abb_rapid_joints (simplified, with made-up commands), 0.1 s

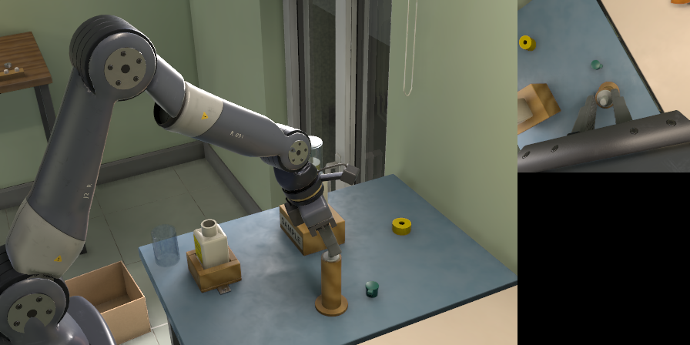R joints -3 36 89 -11 36 -152, 585 6 149, 34 -10 -94, -28 -96 0, 27. Torso joints 511. Base. Camera 65 -857 902, 35 79 -51, 90 -44 -6
MoveAbsJ [-3.4,36.4,88.9,-11.5,35.6,-152.0], v10, fine, tool0;
g_MoveTo 26.9;
Set_torso [511.4];
Set_base [0.0,0.0,0.0];

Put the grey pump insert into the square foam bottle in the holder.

MoveAbsJ [-3.3,36.4,88.8,-11.4,35.7,-152.1], v10, fine, tool0;
g_MoveTo 8.5;
